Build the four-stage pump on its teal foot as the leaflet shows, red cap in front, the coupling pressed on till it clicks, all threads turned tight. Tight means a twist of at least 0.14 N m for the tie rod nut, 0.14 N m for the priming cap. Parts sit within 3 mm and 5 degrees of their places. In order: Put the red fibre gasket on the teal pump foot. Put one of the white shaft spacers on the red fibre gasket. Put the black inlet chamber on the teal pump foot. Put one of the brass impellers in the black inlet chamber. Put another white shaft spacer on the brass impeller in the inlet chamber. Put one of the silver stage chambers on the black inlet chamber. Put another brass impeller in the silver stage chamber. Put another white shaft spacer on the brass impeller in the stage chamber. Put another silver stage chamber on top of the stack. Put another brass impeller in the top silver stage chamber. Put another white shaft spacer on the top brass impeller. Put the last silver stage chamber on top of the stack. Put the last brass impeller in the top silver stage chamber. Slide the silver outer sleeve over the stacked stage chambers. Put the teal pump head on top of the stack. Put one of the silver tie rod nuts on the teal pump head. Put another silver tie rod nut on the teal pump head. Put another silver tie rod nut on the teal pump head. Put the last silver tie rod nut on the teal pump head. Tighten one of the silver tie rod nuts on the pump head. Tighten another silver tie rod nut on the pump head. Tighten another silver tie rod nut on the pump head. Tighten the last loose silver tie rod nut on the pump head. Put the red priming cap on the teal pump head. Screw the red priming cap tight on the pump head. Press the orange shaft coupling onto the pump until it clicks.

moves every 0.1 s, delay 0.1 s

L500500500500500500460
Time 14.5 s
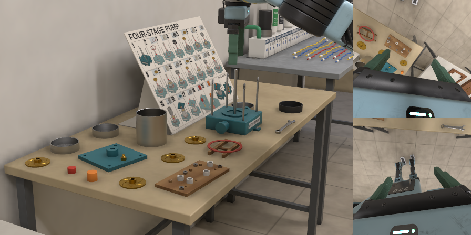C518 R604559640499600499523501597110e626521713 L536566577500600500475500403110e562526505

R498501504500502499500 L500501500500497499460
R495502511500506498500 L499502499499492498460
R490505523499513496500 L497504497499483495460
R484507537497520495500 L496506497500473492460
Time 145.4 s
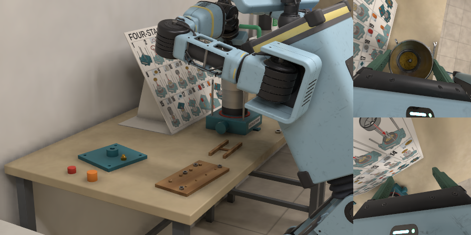C518 R549598815500600500577500564102e617567786 L554599729527584547586500450104e496564640

L500503499
L500509499
L500514499
L500516499e499506501
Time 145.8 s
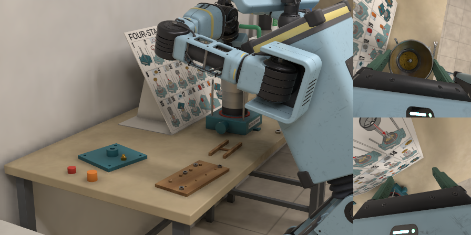C518 R549598815500600500577500564102e617567786 L554602729527584547586500450104e495566640

L500517499e498506500
L500517499e498507499
L500518499e498509500
L500518499e498510500
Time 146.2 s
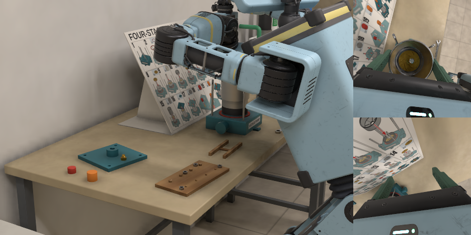C518 R549598815500600500577500564102e617566786 L554610729527584547586500450104e495569640

L500518498e499509501
L500516498500501500500e500508502
L500515498e500508502
L500512498e500506501
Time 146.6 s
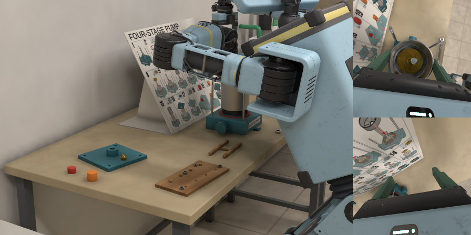C518 R549598815500600500577500564102e617567786 L554618729527584547586500450104e494574640

L500509498e501504502
L500505498e500501500
L500502498
hold
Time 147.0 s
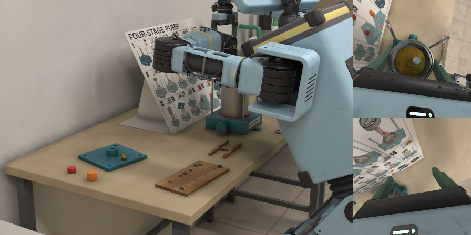C518 R549598815500600500577500564102e617567786 L554624729528584547586500449104e494576640

hold
L500503498499500500510
hold
hold
hold
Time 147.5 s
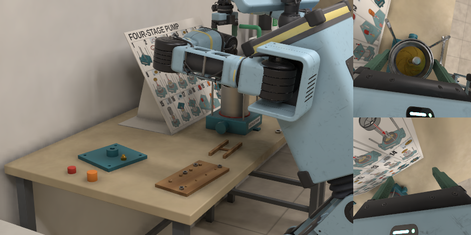C518 R549598815500600500577500564102e617567786 L555624729527584547586500449110e494576641

L500496500
L500488500
L500473500
L500457500
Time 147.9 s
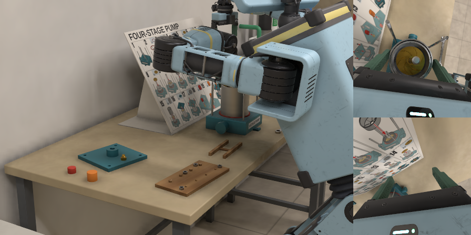C518 R549598815500600500577500564102e617567786 L554622728528584546586500449110e494575640

L499450500500500500460
L497453498500501500460
L489469492500502500460
L477490482500502500466
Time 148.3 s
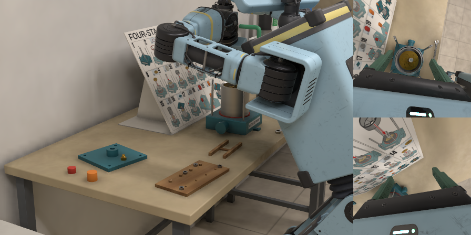C518 R549598815500600500577500564102e617566786 L554602728528584546586500448090e495566639

L465507473499502500500
L455516466499502500500
L451519463499502500500e478518451
L451520462499503501500e482518449
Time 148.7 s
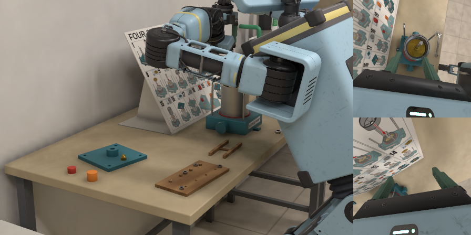C518 R549598815500600500577500564102e617567786 L539603717529584545584500446056e487570625

L451520462e487518451
L450520462499502500500
L450521462499503500500
L450520462499503501500
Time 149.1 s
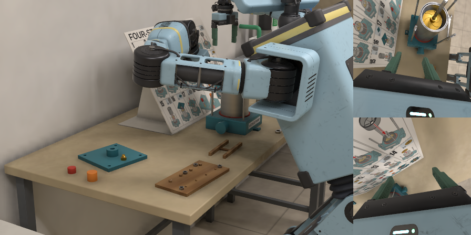C518 R549598815500600500577500564102e617567786 L517611700530585544582500443056e481578602

L451520462499502501500
L451520462499502500500e504511461
L450520463499503500500
L450520463
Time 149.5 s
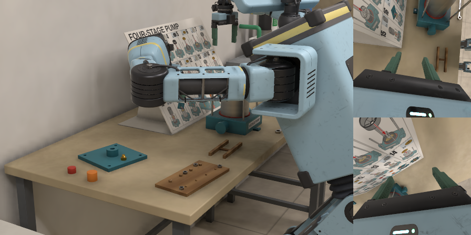C518 R549598815500600500577500564102e617566786 L495620683531585542580500440056e481585584

L451521462499502501500
L450519462499503501500
L450519463
L451520463499502500500
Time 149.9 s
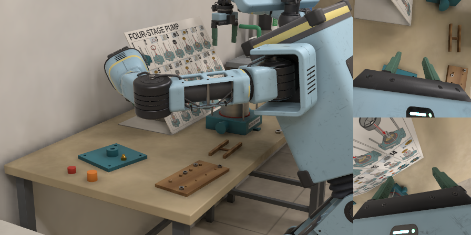C518 R549598815500600500577500564102e617566786 L473629666532586540577500437056e484590573

L455520465499503501500e501503496
L461520470e500501499
L472519480e499505503
L486519490
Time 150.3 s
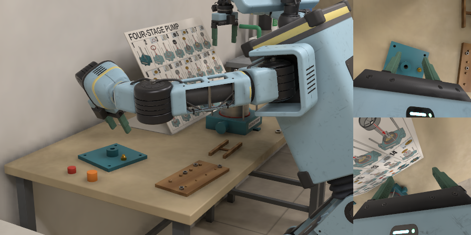C518 R549598815500600500577500564102e617567786 L453638651533586538575500434056e485592570

L496515497499501501500
L500507500
L500501501500500500500
hold
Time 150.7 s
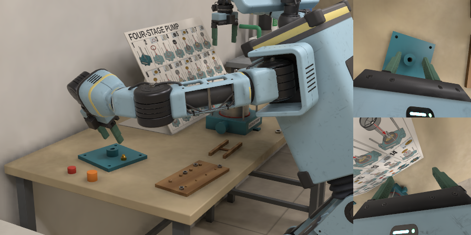C518 R549598815500600500577500564102e617567786 L450644648533587538575500434056e485594571

hold
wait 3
L500500501
hold
hold
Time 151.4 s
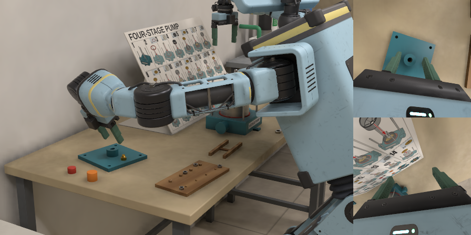C518 R549598815500600500577500564102e617567786 L449644648533586538575500434056e485594572

hold
L499506500
L499513501
L499520501
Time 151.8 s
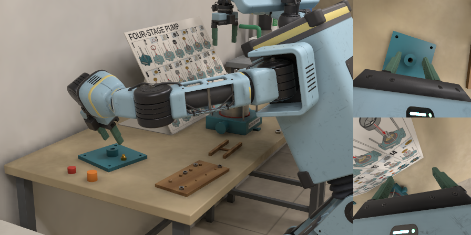C518 R549598815500600500577500564102e617567786 L449646648533586538575500434056e485595572

L499523500
L500519499
L500513500
L500506500
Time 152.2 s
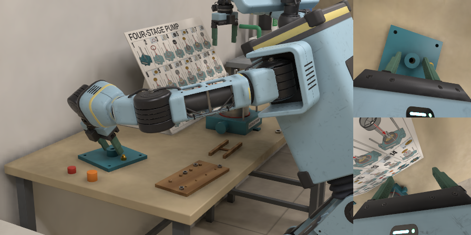C518 R549598815500600500577500564102e617567786 L449654649533586538575500434056e485599573

hold
hold
L500500500500500500460
L500500500500500500460
L500500500500500500460
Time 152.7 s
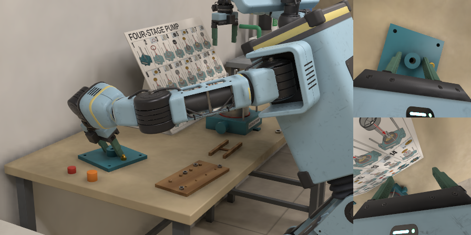C518 R549598815500600500577500564102e617567786 L449655648533586538575500434048e485599573

L500500500500500500460
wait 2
L500499501
L500493501
L503484502
L513472505500499500500
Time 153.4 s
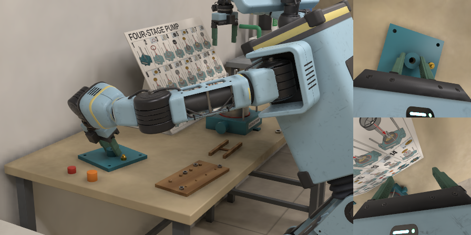C518 R549598815500600500577500564102e617567786 L449655649533587537575500434037e485599573

L524464508500498500500
L534464511501498500500
L540467514501498500500e504486485
L542470516500497499500e502486491
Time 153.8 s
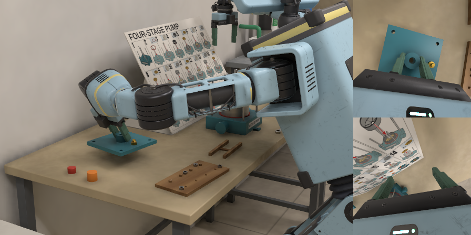C518 R549598815500600500577500564102e617567786 L459642652532587538577500436036e486594568

L541470517500497499500
L540471520501497500500
L539470523501497500500
L536471528500497500500
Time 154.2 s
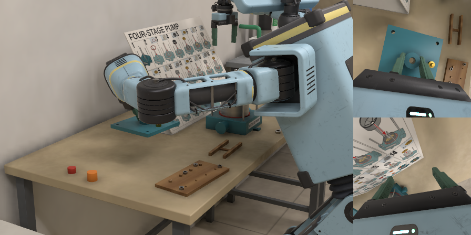C518 R549598815500600500577500564102e617567786 L475632658531587539579500439036e486590565

L533474533500497500500
L530476537501497499500e491488531
L527477540501497500500e492485534
L524478542501497500500e493486540
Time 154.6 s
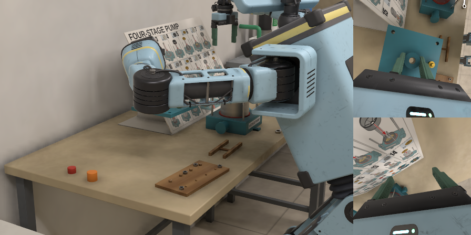C518 R549598815500600500577500564102e617567786 L492620674528587541583500444036e483585575

L522479544501497500500e495487544
L521482544500497500500e497489545
L521480545501497500500e501484547
L521481545500497500500e504485545
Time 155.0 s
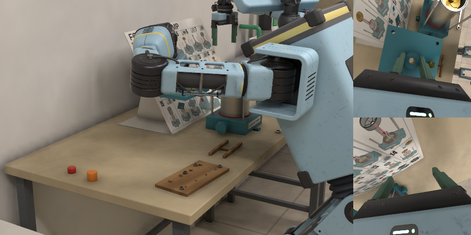C518 R549598815500600500577500564102e617567786 L502611693526587542585500448036e481579595

L520479545501497500500e508483547
L520482544501497500500e510487545
L520481545501497500500e514484546
L520483543500497500500
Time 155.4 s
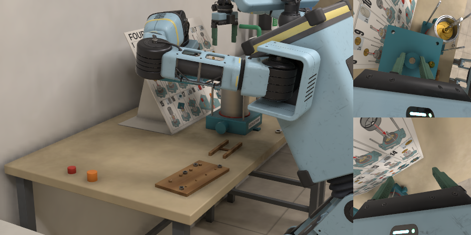C518 R549598815500600500577500564102e617566786 L511604714524587544588500452036e484573615

L518481540
L513487529501498500500
L507491518
L502495507
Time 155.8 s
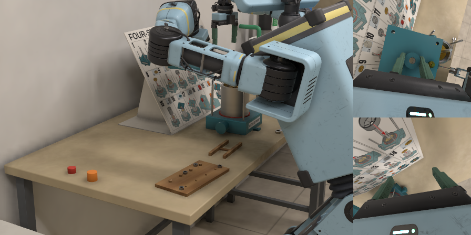C518 R549598815500600500577500564102e617566786 L520598731523587544589500455036e491567633

L500496500500500500500
hold
hold
L500498500
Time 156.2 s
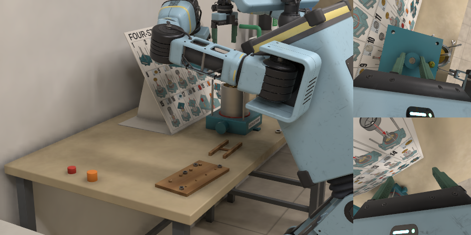C518 R549598815500600500577500564102e617566786 L520597733522587545590500456036e492567635

hold
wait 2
L508498498
L518498497
L531498495
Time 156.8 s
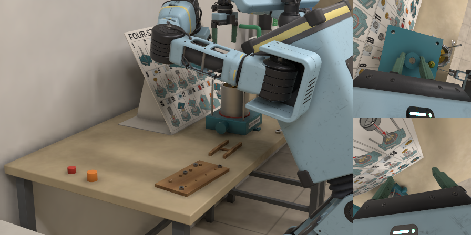C518 R549598815500600500577500564102e617566786 L521597733522587545590500456036e492567635

L540498494500501500500
L545499493500502500500
L545499493
L542499494501501500500
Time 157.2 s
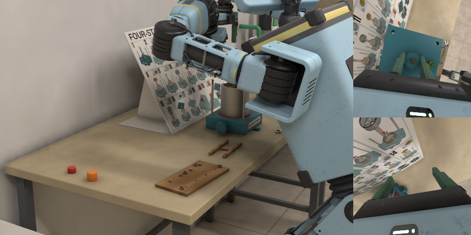C518 R549598815500600500577500564102e617566786 L538597731523587544589500455036e494564637

L536499495501501500500e508492508
L524504495e506496507
L511507497e502500503
L503507499e500502501
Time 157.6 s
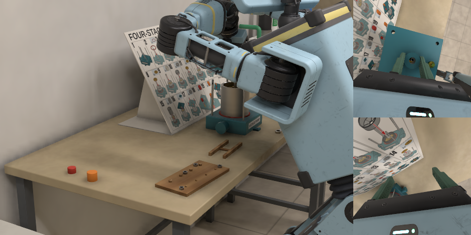C518 R549598815500600500577500564102e617567786 L552598729523587545589500454036e497562641

L500507499e499503500
Le499501499
hold
hold
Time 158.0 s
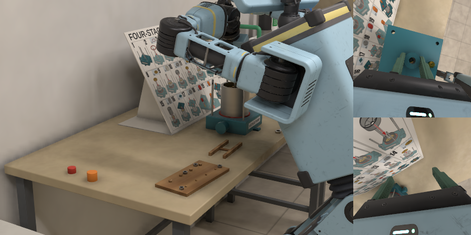C518 R549598815500600500577500564102e617567786 L554603728523587544589500454036e497563641

hold
L500504500
L500510500
L500513499
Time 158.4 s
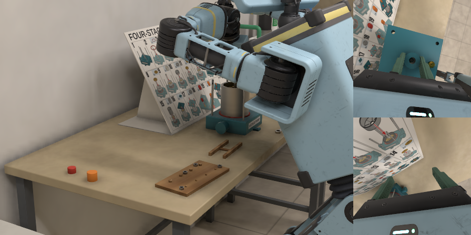C518 R549598815500600500577500564102e617567786 L554604729523587544589500454036e497563641

L500511499
L500509499
L500507499
L500511499
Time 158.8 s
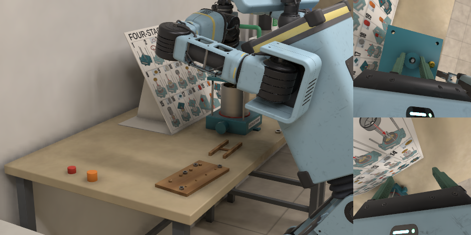C518 R549598815500600500577500564102e617567786 L554609729523586545589500454036e496566641

L501516499
L501521499
L500524499
L500524499497500501500
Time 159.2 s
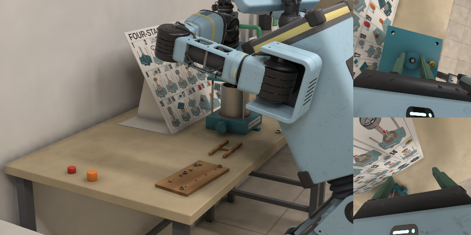C518 R549598814500600500577500564102e617567786 L554609729525585547588500453036e495567641

L499499501500500500500
hold
hold
hold
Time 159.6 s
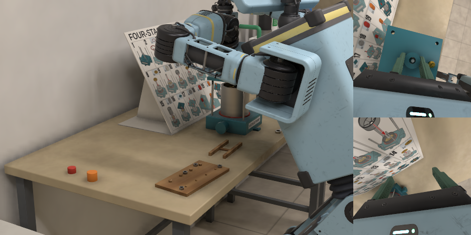C518 R549598815500600500577500564102e617567786 L554609729525585547588500453036e495568640

hold
L500500500498500500500
L500501499497499501500
R500501500 L499501499
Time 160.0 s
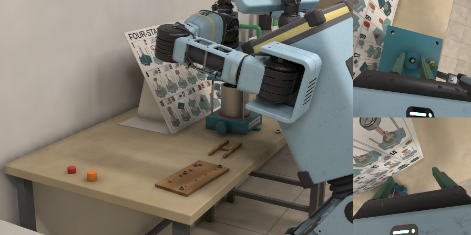C518 R549598815500600500577500564102e617567786 L554609729525585546588500453036e495567641

L499501499497498501500
L500501498498499501500
L501501498498501500500
L501501499499502500500
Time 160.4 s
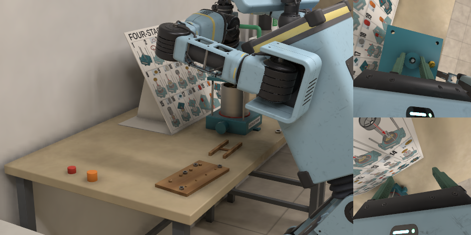C518 R549598815500600500577500564102e617567786 L554609729523586545589500454036e496567641

L502501499499502500500
L502501500
L502501501499500500500
L501501502499498500500
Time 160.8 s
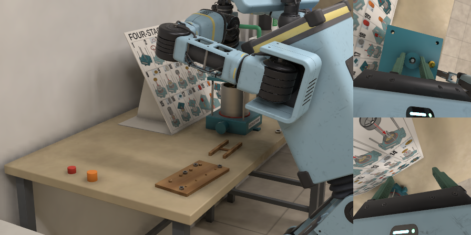C518 R549598814500600500577500564102e617567786 L554609729523587544588500453036e496567641

L499501502
L498501501500500499500
L497501500500501499500
L498501499500502499500
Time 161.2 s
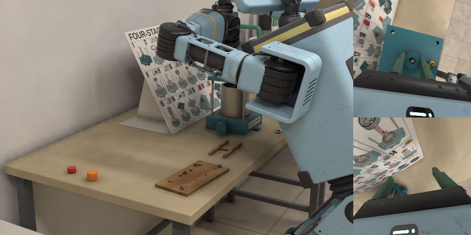C518 R549598814500600500577500564102e617567786 L554609729523587544589500454036e496567642

L498501498
L500501498
L501501498500499499500
L502501498500498499500
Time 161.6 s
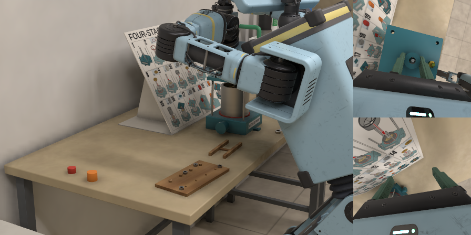C518 R549598815500600500577500564102e617567786 L554609729524587544588500452036e496567641

L502501500
L503501501
L502501502500500500500
L501501502499502500500
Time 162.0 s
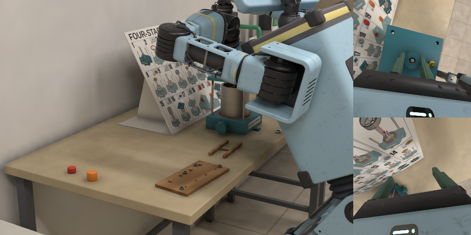C518 R549598814500600500577500564102e617567786 L554609728523586545589500454036e496567641

L499501502
L499501500
L499501499500499499500
L499503499
